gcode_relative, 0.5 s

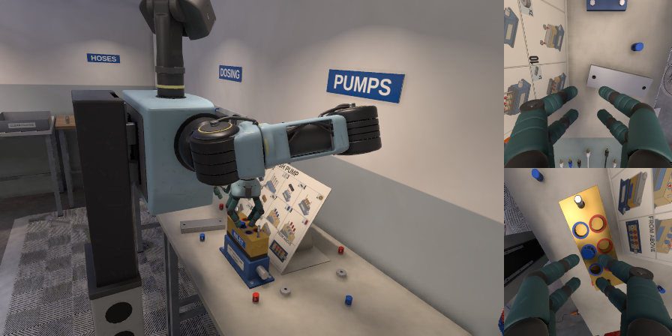R 250 -21 973, 0 0 -100, 94 -34 0, 23, tips 19 -19 131, 19 21 132, -19 19 131, -19 -19 131. L 311 256 935, 0 0 -100, -100 1 0, 27, tips 19 22 131, 19 -22 131, -19 -22 131, -19 21 131. Base. Camera -144 -723 1410, 48 82 -32, 87 -49 5

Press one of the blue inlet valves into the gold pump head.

T1 G91 G1 X-15.1 Y7.1 Z-0.5 A0.0 B0.0 C0.0 S22.1
T2 G91 G1 X0.0 Y0.0 Z0.0 A0.0 B0.0 C0.0 S27.4
